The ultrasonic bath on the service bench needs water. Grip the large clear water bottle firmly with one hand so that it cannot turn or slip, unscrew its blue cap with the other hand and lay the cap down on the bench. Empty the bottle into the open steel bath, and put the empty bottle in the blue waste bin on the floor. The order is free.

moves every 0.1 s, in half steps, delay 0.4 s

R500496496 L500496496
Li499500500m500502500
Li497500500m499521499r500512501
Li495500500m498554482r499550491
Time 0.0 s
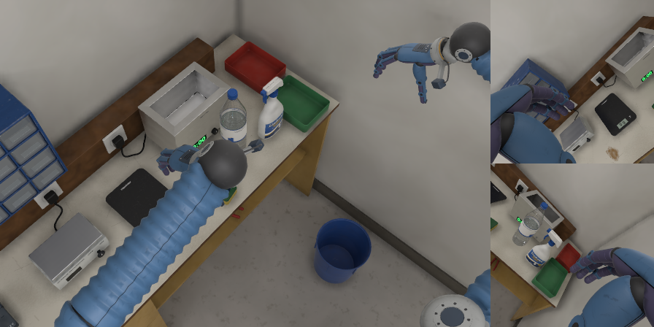C560 R605748453500600500425500566117t515473639i523611642m506611642r489611637e718735372 L477735374500600500575500434116t515527639i523389642m506389642r489389637e426708257

Li494500500m500565458r500571464
Li495500500m502546444r502558437
Lm502519462r502525448
Lr502504475
Lm500501496r501500493
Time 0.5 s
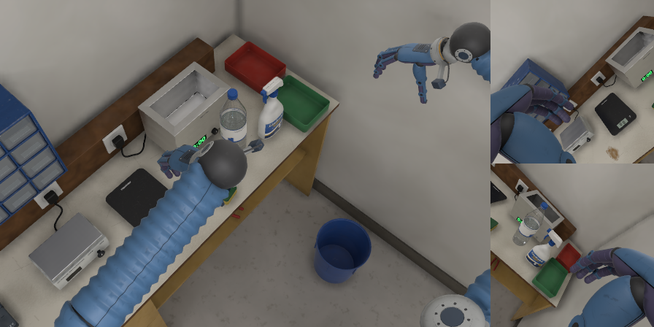C560 R605748453500600500425500566117t515473639i523611642m506611642r489611637e718735372 L477735374500600500575500434108t515527639i520389642m504419638r489412637e426708257

Lt500499500m500500498
R495500497501502503500t500503501i500496500m500496500r500496500 L500500500502502497500t500496502i500504500
R486508497501506507500t500504502i500495500m500495500r500495500 L498502503502504492500t500493502i500508500
R474516497501510514500i500495500m500495500r500495500 L497504510504504489500t500491502i500510500
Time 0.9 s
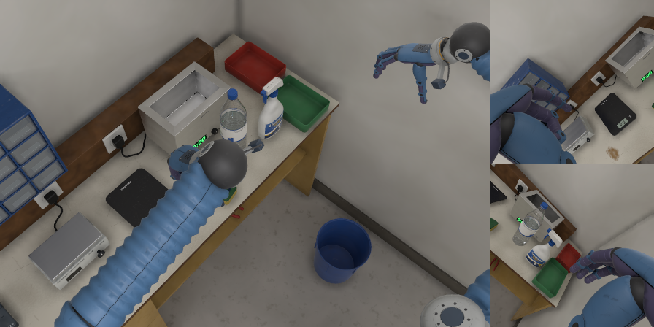C560 R605748453500600500425500566117t515473639i523611642m506611642r489611637e718735372 L477735374500600500575500434085t515527639i515389642m506466583r491469573e426708257

R467524497501514519500t500505502i500499500m499500500r500497500 L496506516503506486500t500490501i500510500
R461530496501518523500t500509503i500498501m500499500 L495510518505508482500t500491503i500510500
R455536495501520526500t500501500i500499500m500498500 L494512522507510479500t500489501i500510500
R450540495500520528500t500502500i500498500m500498500 L493514524508512474500t500489499i500510500
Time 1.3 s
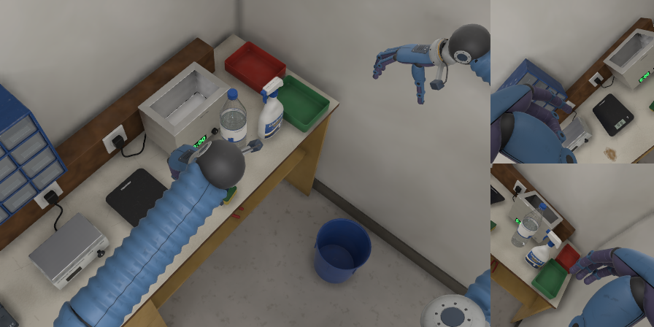C560 R604749453498600500426499567117t515476640i523607642m506607642r489608637e718735372 L477736374503600500574498433079t515523640i515394642m506466581r492469571e425709257

R447542495502522529500t500505501i500495500m500498500 L491516527509512473500t500491499i500510500
R446544494501524531500t500498500i500500499m500499500 L490518529509512473500t500498499i500510500
R446544494501524531500t500495499i500502500 L492516530509514473500t500495498i500510500
R447544493501522531500 L494516531509512473500t500494499i500510500
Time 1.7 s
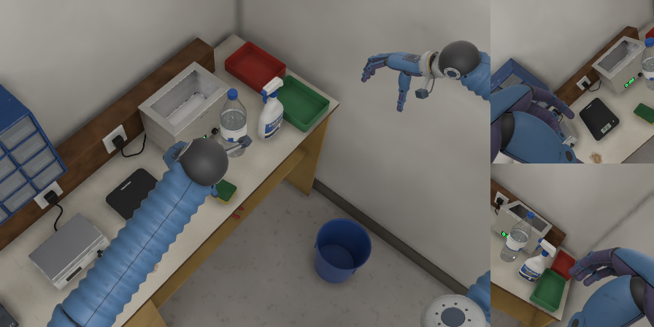C560 R595756453482598501436487576107t515483642i523604643m506605642r490605637e720735370 L477738379515599503570492429058t515509644i515408642m506466581r492469571e422717257

R447546493501522531500 L495518529510512471500t500493501i500505500
R445546492501522531500 L495520529510512471500t500492501i500505500
R443546491501522531500 L492520530509512473500t500490501
R443546491501524531500 L492518530509514473500t499498500i500503499m500500499r500500499
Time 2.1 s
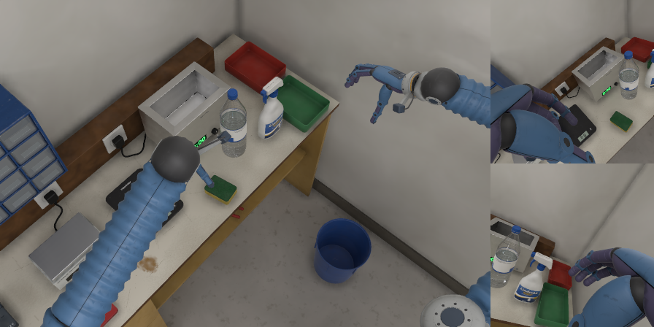C560 R582766453462592506454475585108t515480641i523603642m506604642r490605637e720735369 L477742386535594506560483422045t515503643i515421642m506466581r492469571e418729259

R443548491501524531500 L494518531507514472500t499497500i500505499m500501496r500499497
R443546491502524529500 L494520531507512472500i500499500m500501500r500499500
R441546490502522529500 L496520532510512471500i500500501r500500501
R441546490501522531500 L495518529510512471500t499496501i500502500m501501499r500500499
